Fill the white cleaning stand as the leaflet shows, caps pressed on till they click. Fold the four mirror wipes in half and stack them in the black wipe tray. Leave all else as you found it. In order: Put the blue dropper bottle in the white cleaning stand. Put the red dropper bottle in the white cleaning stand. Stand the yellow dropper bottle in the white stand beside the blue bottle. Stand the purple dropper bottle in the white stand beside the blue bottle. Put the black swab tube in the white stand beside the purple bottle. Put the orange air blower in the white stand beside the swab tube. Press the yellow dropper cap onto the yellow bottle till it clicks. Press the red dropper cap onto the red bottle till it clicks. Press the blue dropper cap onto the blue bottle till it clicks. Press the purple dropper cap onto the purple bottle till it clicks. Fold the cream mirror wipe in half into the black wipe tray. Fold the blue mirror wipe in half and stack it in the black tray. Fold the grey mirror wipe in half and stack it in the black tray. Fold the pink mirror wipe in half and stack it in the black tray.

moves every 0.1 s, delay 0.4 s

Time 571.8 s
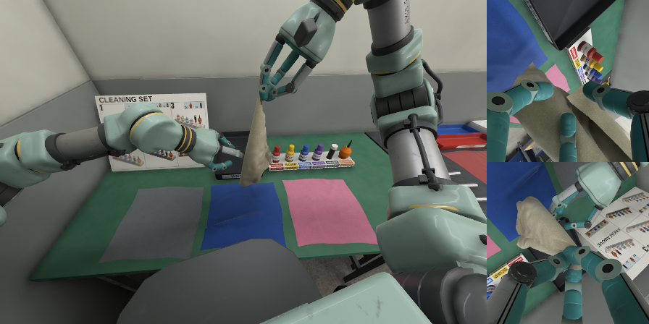C544 R513534339452587506445465576000t500495647i509498648m500507647e583539332 L491582341562566543478463590036t500527647i522487647m478487647e391551287 E483543

hold
hold
hold
hold
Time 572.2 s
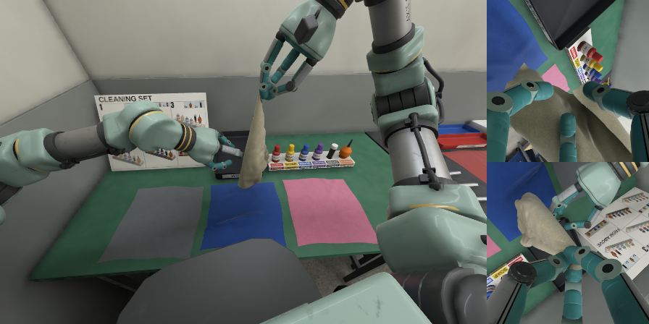C542 R512531341452587507446465577000t500495647i509498648m500507647e581535334 L490578344563566542479463590036t500527647i522487647m478487647e389547291 E483543

hold
hold
hold
hold
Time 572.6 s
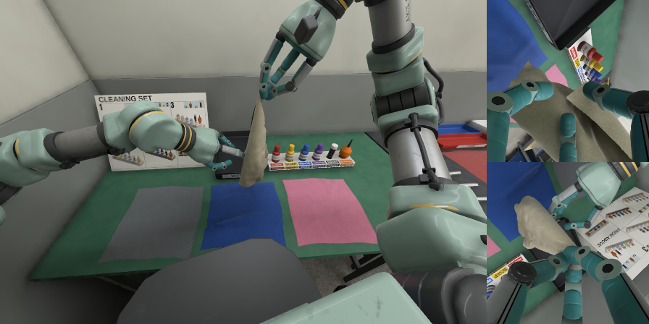C542 R511531341452587507446465577000t500495647i509498648m500507647e581535334 L490578344563566542479463590036t500527647i522487647m478487647e389547291 E483543

hold
hold
hold
hold
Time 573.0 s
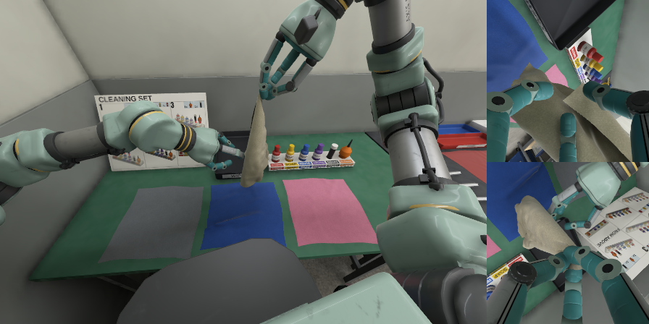C542 R511531341452587507446465577000t500495647i509498648m500507647e581535334 L490578344563566542479463590036t500527647i522487647m478487647e389547291 E483543

hold
hold
hold
hold
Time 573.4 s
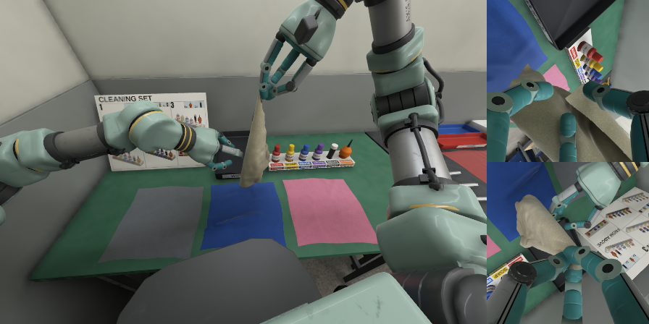C542 R512531341452587507446465577000t500495647i509498648m500507647e581535334 L490578344563566542479463590036t500527647i522487647m478487647e389547291 E483543

hold
hold
hold
hold
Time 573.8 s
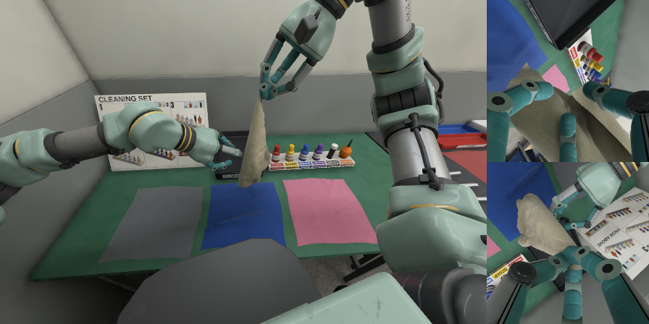C542 R512531341452587507446465577000t500495647i509498648m500507647e581535334 L490578344563566542479463590036t500527647i522487647m478487647e389547291 E483543

hold
hold
hold
hold
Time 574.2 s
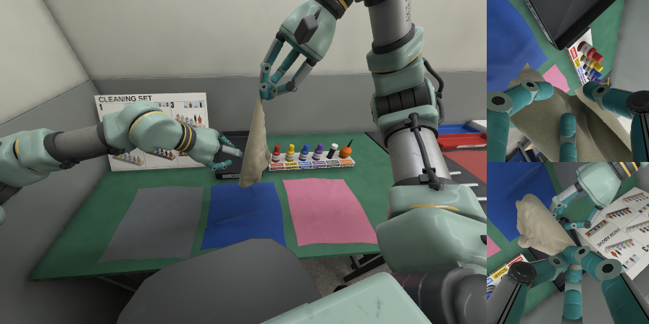C542 R512531341452587507446465577000t500495647i509498648m500507647e581535334 L490578344563566542479463590036t500527647i522487647m478487647e389547291 E483543

hold
hold
hold
hold
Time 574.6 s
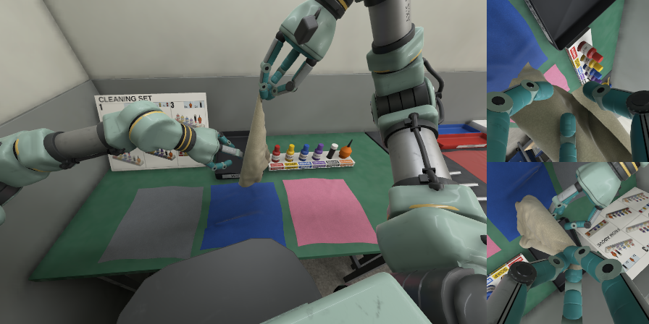C542 R512531341452587507446465577000t500495647i509498648m500507647e581535334 L490578344563566542479463590036t500527647i522487647m478487647e389547291 E483543

hold
hold
hold
hold
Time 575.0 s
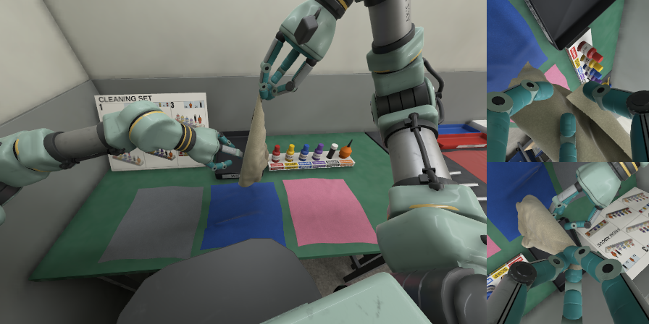C542 R511531341452587507446465577000t500495647i509498648m500507647e581535334 L490578344563566542479463590036t500527647i522487647m478487647e389547291 E483543

L501499498
L502499497
L505500496500499500500
L507500496500498500500
L508501497500498500500
L509501497500498500500
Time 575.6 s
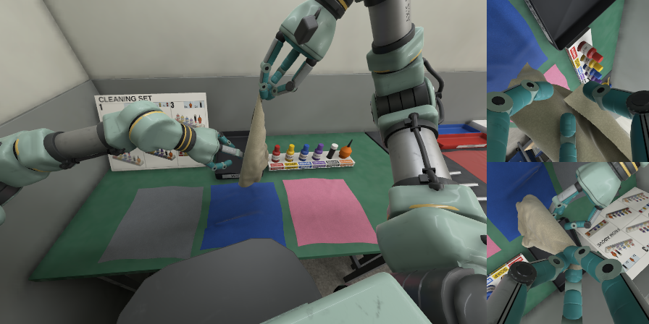C542 R511531341452587507446465577000t500495647i509498648m500507647e581535334 L490578344563566542479463590036t500527647i522487647m478487647e389547291 E483543

L509501498500497500500
L509501499500497500500
L509501501500497500500
L509502502501497500500
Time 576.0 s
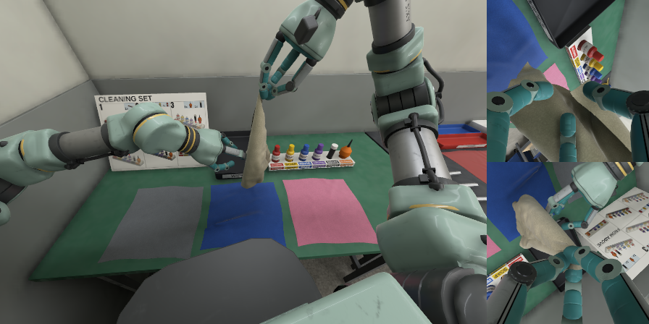C542 R512531341452587507446465577000t500495647i509498648m500507647e581535334 L492579343562566543477463590036t500527647i522487647m478487647e392547292 E483543

L508502503
L506501503500497500500
L504500503
L503500501
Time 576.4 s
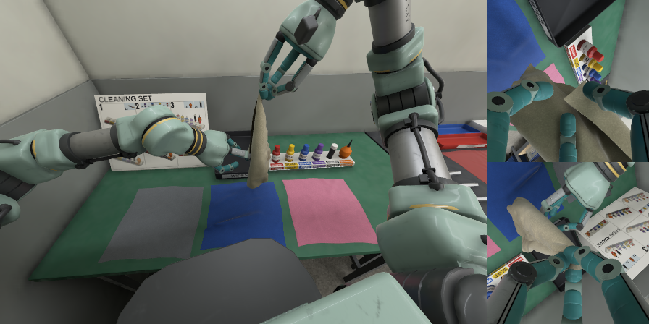C542 R511531341452587507446465577000t500495647i509498648m500507647e581535334 L496580344560566545474463589036t500527647i522487647m478487647e395548295 E483543

hold
hold
L499499499
hold
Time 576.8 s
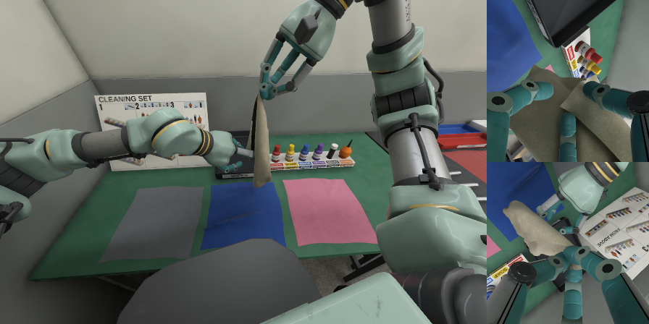C542 R512531341452587507446465577000t500495647i509498648m500507647e581535334 L498581345559566547471463588036t500527647i522487647m478487647e397548296 E483543

hold
hold
hold
hold
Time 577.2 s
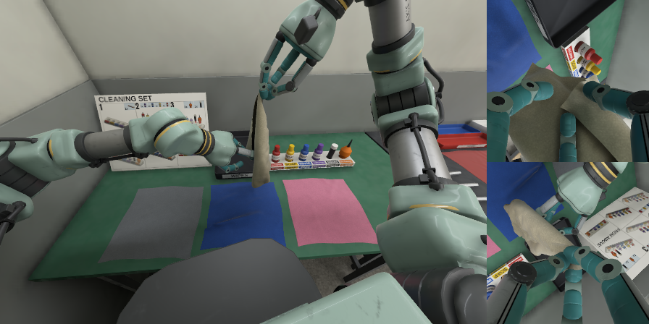C542 R511531341452587507446465577000t500495647i509498648m500507647e581535334 L498581345559566547471463588036t500527647i522487647m478487647e397548296 E483543

hold
hold
hold
hold
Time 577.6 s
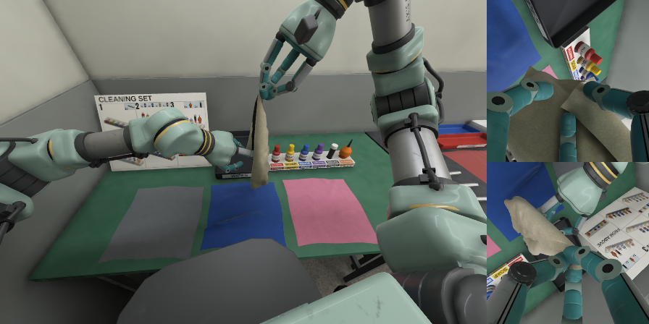C542 R511531341452587507446465577000t500495647i509498648m500507647e581535334 L498581345559566547471463588036t500527647i522487647m478487647e397548296 E483543

L499499499501501500500t500507500i507496500m493496500
L497499500501503499500t500515500i514492500m486492500
L496500501501505499500t500518500i516491500m484491500
L495501502500507499500m488493500
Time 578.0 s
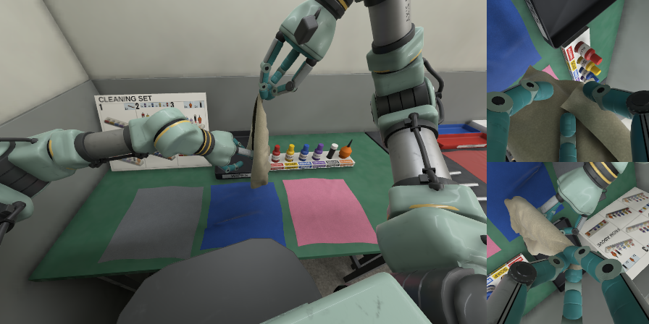C542 R511531341452587507446465577000t500495647i509498648m500507647e581535334 L498581345559566547471463588036t500527647i522487647m478487647e397548296 E483543

L495501503500509499500
L496501503501510499500
L497501503501510499500
L498501503501510498500
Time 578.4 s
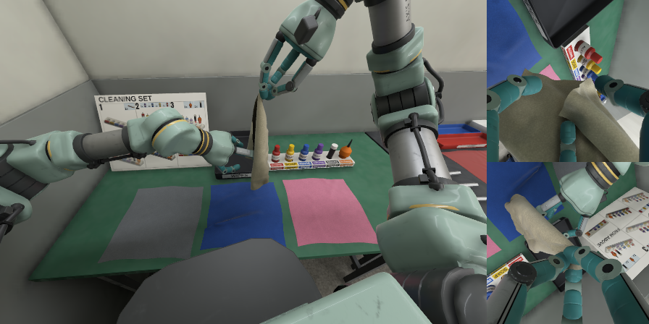C542 R511531341452587507446465577000t500495647i509498648m500507647e581535334 L497581346562565544475462589071t500544647i537478647m463479647e396549295 E483543

L498501504501510498500
L499501504501510498500
L499501504501510498500
L499501504501510498500e502507501
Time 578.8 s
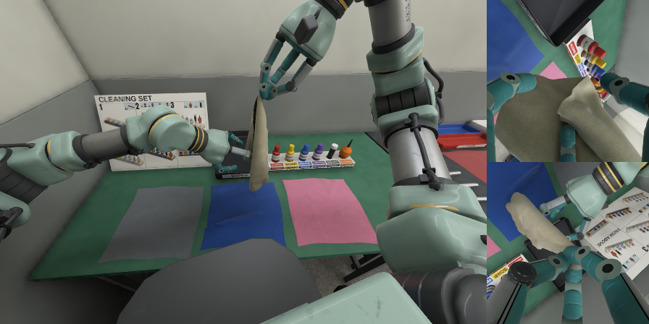C542 R512531341452587507446465577000t500495647i509498648m500507647e581535334 L497582347567564537486462592075t500546647i539477647m460477647e394552294 E483543

L499501504501510498500
L500500503501510498500
L500500502501510498500
L500500502500511498500
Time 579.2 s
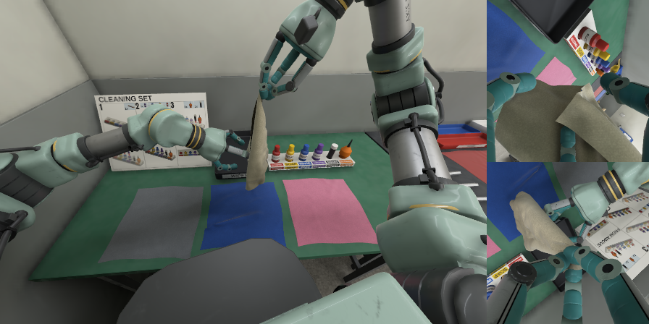C542 R512531341452587506446465577000t500495647i509498648m500507647e581535334 L496583349573562529497462592075t500546647i539477647m460477647e395555294 E483543

L501499502500511499500
L502499502500511499500
L502499502500510499500
L502499501500510499500
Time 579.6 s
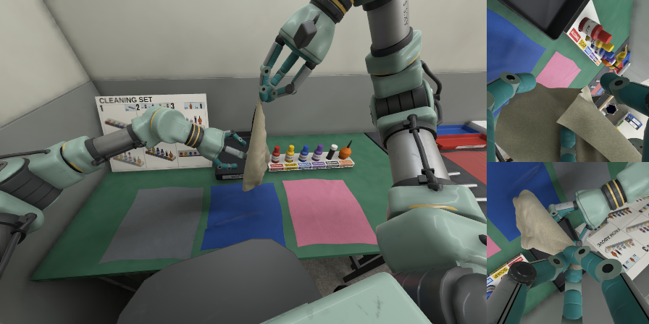C544 R513535339452587506445465576000t500495647i509498648m500507647e583539332 L498588348577560521506461592075t500546647i539477647m460477647e398561292 E483543

L503499501500510499500
L503499501501510499500
L504499501501509499500
L503498500500508499500
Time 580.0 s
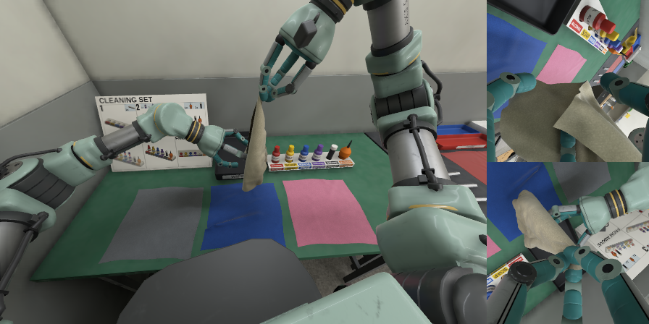C544 R513535339452587506445465576000t500495647i509498648m500507647e583539332 L499588349580559510518461590075t500546647i539477647m460477647e402562294 E483543

L502498499500506499500
L501498499500504499500
hold
L500499498500501500500
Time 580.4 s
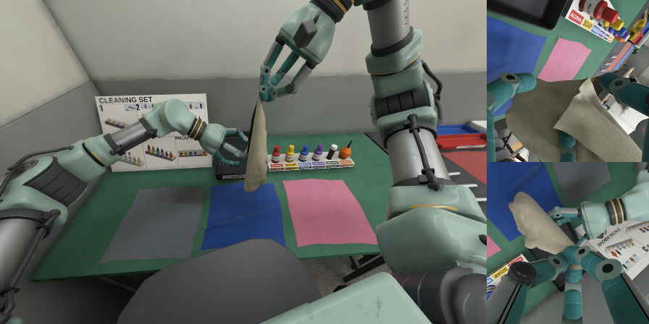C544 R513535339452587506445465576000t500495647i509498648m500507647e583539332 L500588349581558501528460587075t500546647i539477647m460477647e406563296 E483543

hold
hold
hold
hold
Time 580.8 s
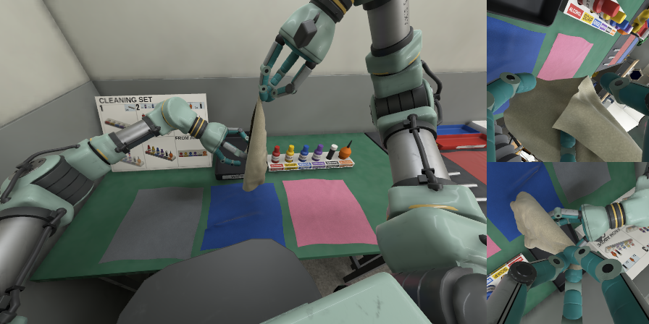C544 R513535339452587506445465576000t500495647i509498648m500507647e583539332 L500588349582558498530460586075t500546647i539477647m460477647e408563297 E483543

hold
hold
hold
hold
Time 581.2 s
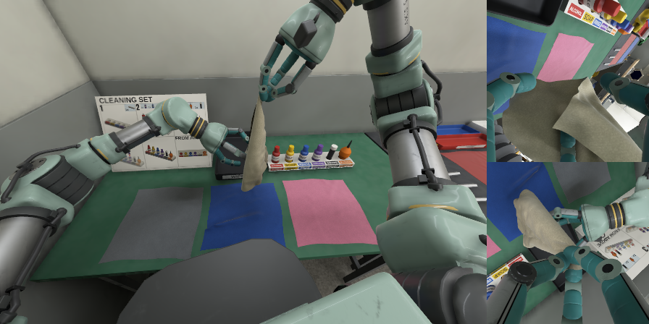C544 R513535339452587506445465576000t500495647i509498648m500507647e583539332 L500588349581558498531460586075t500546647i539477647m460477647e408563297 E483543

hold
hold
hold
hold
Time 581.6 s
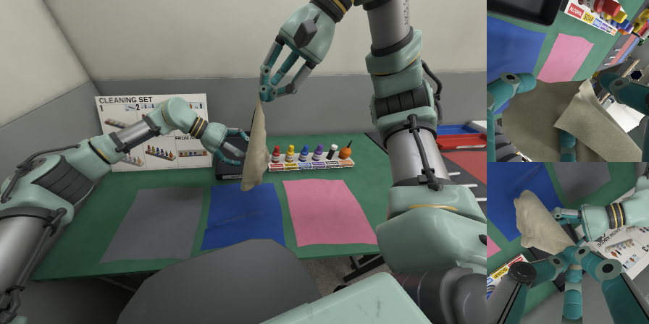C544 R513535339452587506445465576000t500495647i509498648m500507647e583539332 L501588349581558498531460586075t500546647i539477647m460477647e408563297 E483543

hold
hold
hold
hold
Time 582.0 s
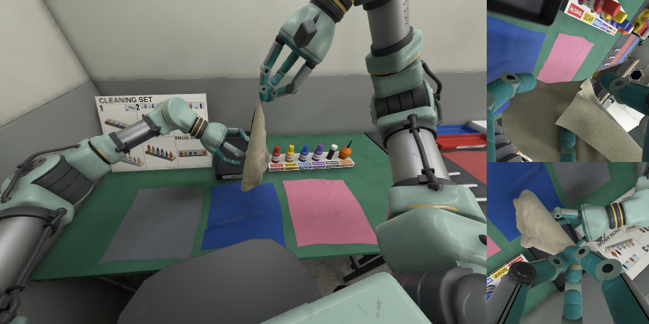C544 R513535339452587506445465576000t500495647i509498648m500507647e583539332 L501588349581558498531460586075t500546647i539477647m460477647e408563297 E483543

hold
hold
hold
hold
hold
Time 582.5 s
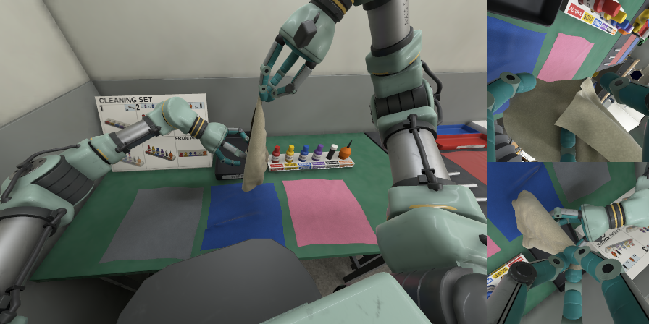C544 R513535339452587506445465576000t500495647i509498648m500507647e583539332 L500588349581558498531460586075t500546647i539477647m460477647e408563297 E483543

hold
hold
hold
hold
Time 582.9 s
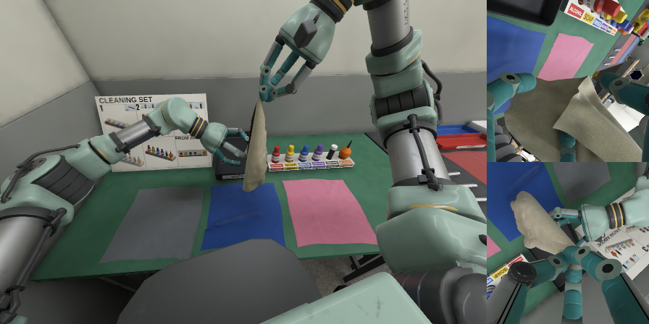C544 R513535339452587506445465576000t500495647i509498648m500507647e583539332 L500588349581558498531460586075t500546647i539477647m460477647e408563297 E483543

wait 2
L499498499500499500500
L498498499500497500500
L497498499500495500500
L496498499500494500500
L495498500501492500500
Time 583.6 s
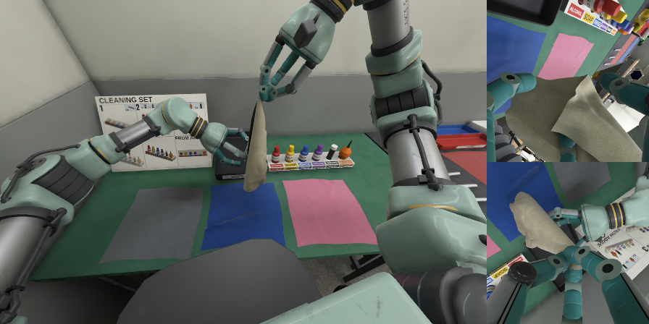C544 R513535339452587506445465576000t500495647i509498648m500507647e583539332 L500588349581558498531460586075t500546647i539477647m460477647e408563297 E483543

L494499500501491501500
L494499500500491501500
L495498500500493500500
L496497500500494500500
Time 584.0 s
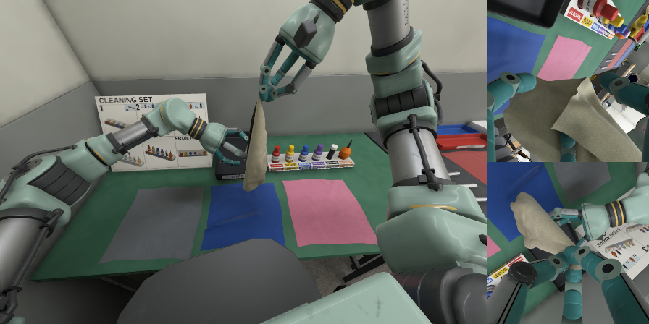C544 R513535339452587506445465576000t500495647i509498648m500507647e583539332 L500587350581558503525460588075t500546647i539477647m460477647e405563295 E483543

L498498499500496500500
hold
hold
L499499499
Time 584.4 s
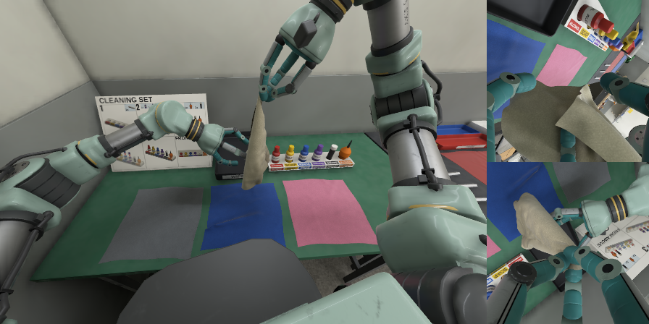C544 R513535339452587506445465576000t500495647i509498648m500507647e583539332 L498587351580559511517460590075t500546647i539477647m460477647e402563294 E483543

hold
hold
hold
hold
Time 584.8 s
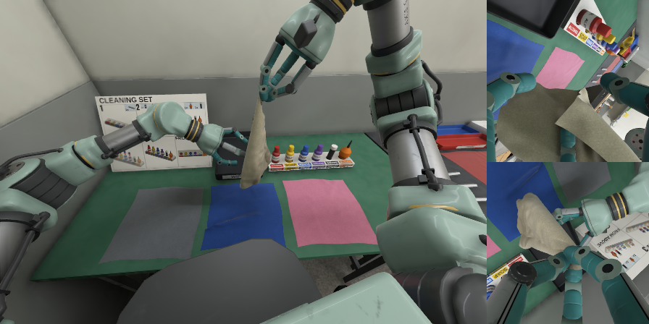C544 R513535339452587506445465576000t500495647i509498648m500507647e583539332 L498587351580559513514460591075t500546647i539477647m460477647e401562293 E483543

hold
L499498498500498500500t500493500i494504500m506503500
L498498497500495500500t500488500i490506500m510506500
L496498496500492501500t500488500i489506500m510506500
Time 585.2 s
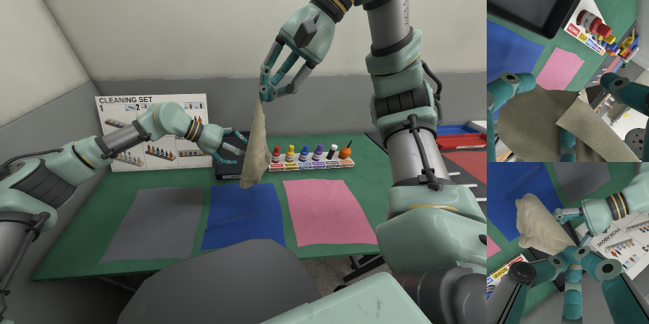C544 R513535339452587506445465576000t500495647i509498648m500507647e583539332 L498587351580559513514460591075t500546647i539477647m460477647e401562293 E483543

L495498495500490501500t500492500i490505500m510506500
L495498494500488502500t500492498i491505497m509505497
L496498494500487502500t500496500i497502500m503501500
L497497493500486502500t500493498i492505497m508504497
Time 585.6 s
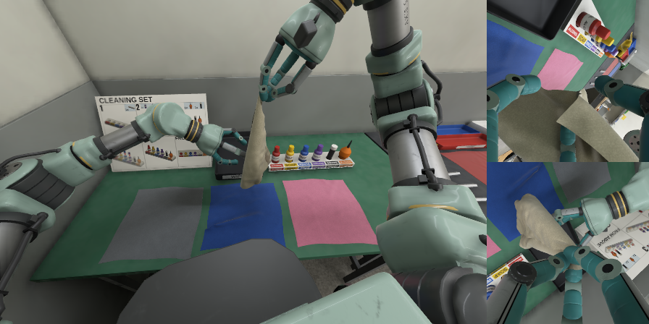C544 R513535339452587506445465576000t500495647i509498648m500507647e583539332 L497587351579559517510460591056t500535647i531482647m468482647e400562292 E483543

L497497493499486501500t500487496i484510494m516509494
L498497493499485501500t500501501i502499501m499500501
L499497493499485501500
L500497493499485501500e500487500
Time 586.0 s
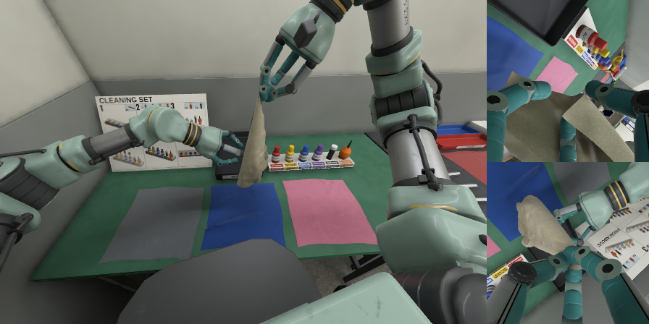C544 R513535339452587506445465576000t500495647i509498648m500507647e583539332 L496587349574561529497461592040t500528646i524486646m476485646e396558290 E483543

L500497493499486501500
L500496493499486501500t500501500
L501497492499486501500
L501497493500487501500
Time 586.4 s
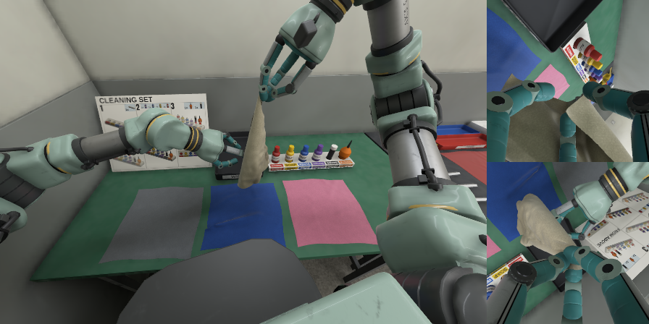C544 R513535339452587506445465576000t500495647i509498648m500507647e583539332 L495587348567562541481462590040t500528647i524486646m476486646e395554289 E483543

L501497493500488501500
L500497495500491501500
L500497496500494501500
hold
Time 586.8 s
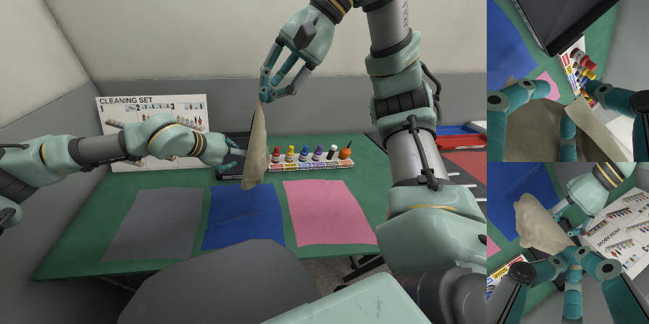C544 R513535339452587506445465576000t500495647i509498648m500507647e583539332 L495586346558564551466462586042t500529647i525485647m475486647e396552290 E483543

L500498498500499500500
hold
hold
L499499498
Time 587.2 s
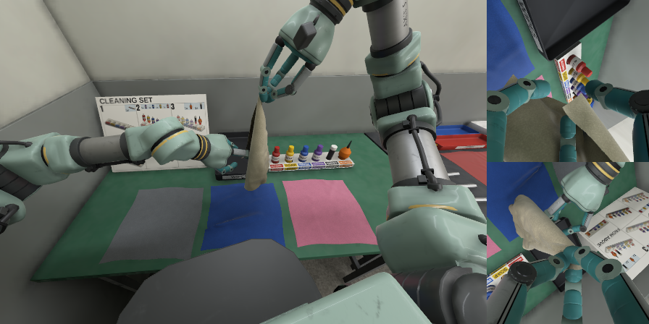C544 R513535339452587506445465576000t500495647i509498648m500507647e583539332 L495586345553564556459462583042t500529647i525485647m475486647e397550291 E483543

hold
hold
hold
hold
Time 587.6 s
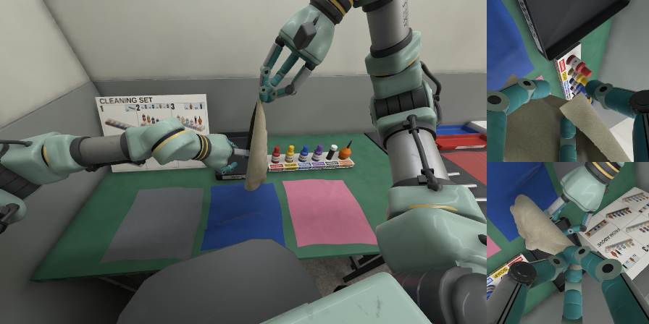C544 R513535339452587506445465576000t500495647i509498648m500507647e583539332 L495586345553564556459462583042t500529647i525485647m475486647e397550291 E483543

hold
hold
hold
hold
hold
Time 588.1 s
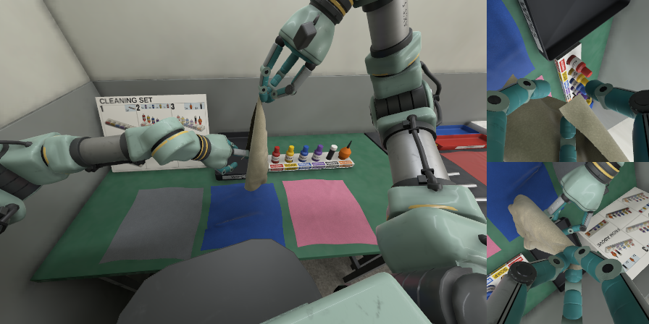C544 R513535339452587506445465576000t500495647i509498648m500507647e583539332 L495586345553564556459462583042t500529647i525485647m475486647e397551291 E483543

hold
hold
hold
hold
hold
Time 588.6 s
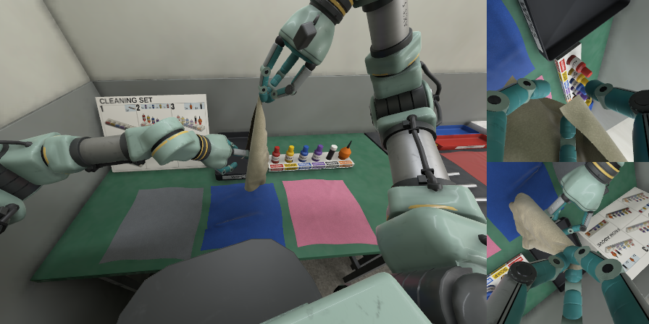C544 R513535339452587506445465576000t500495647i509498648m500507647e583539332 L495586345553564556459462583042t500529647i525485647m475486647e397551291 E483543

hold
hold
L501499498500499500500t500498500i498501500m501501500
L503498498500498500500t500494500i496502500m504502500
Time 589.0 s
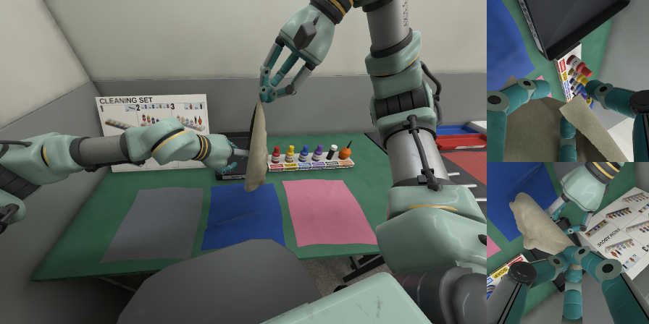C544 R513535339452587506445465576000t500495647i509498648m500507647e583539332 L495586345553564556459462583042t500529647i525485647m475486647e397551291 E483543

L504498498500497500500i496503500
L504498499500497500500t500494500i496503500m504502500
L503498499500497500500t500494500i496503500m504502500
L503498499500497500500t500495500i495502500m504502500
L503498498500497500500t500494500i495502500m504503500
L503498498t500494500i495502500m504503500
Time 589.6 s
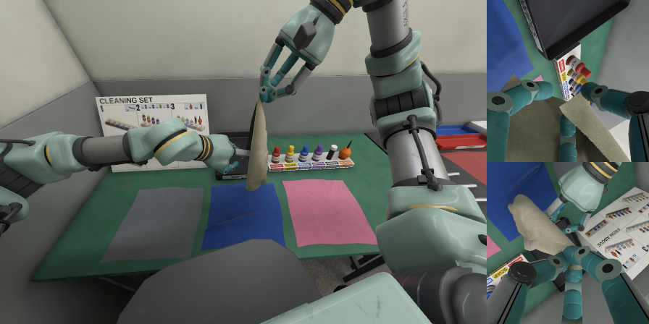C544 R513535339452587506445465576000t500495647i509498648m500507647e583539332 L496586345551564557457462582032t500523647i521488647m478487647e399550292 E483543

L503498498500498500500t500494500i495503500m504503500
L503498499500498500500t500494500i495503500m505502500
L504497499500497500500t500494500i495503500m505502500e506496503
L503497499t500494500i495503500m505502500e504496502
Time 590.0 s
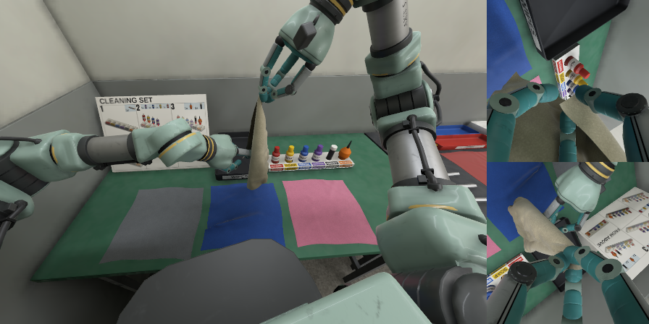C544 R513535339452587506445465576000t500495647i509498648m500507647e583539332 L497586345549564559454462580020t500516647i516491647m483490647e401550293 E483543

L503497499501498500500t500494500i495503500m505503500e504498502
L503497499501498500500t500494500i495503500m505503500e503499502
Lt500494500i495503500m505503500
Lt500494499i494504499m506504499
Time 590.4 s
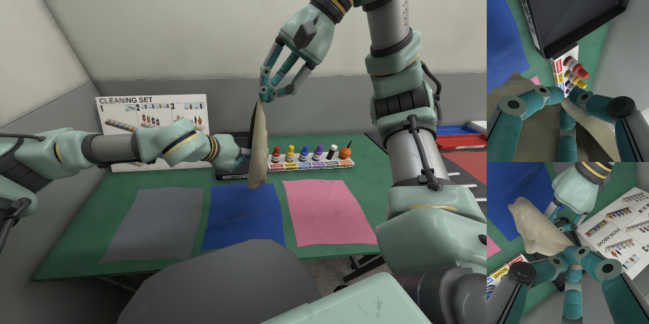C544 R513535339452587506445465576000t500495647i509498648m500507647e583539332 L499585345548565560452462579007t500508647i510494647m488493647e402548294 E483543

Li493504498m507505498
Lt500491495i491505495m509507495
Lt500480488i479512484m522514484
Lt500471480i469518472m533520472
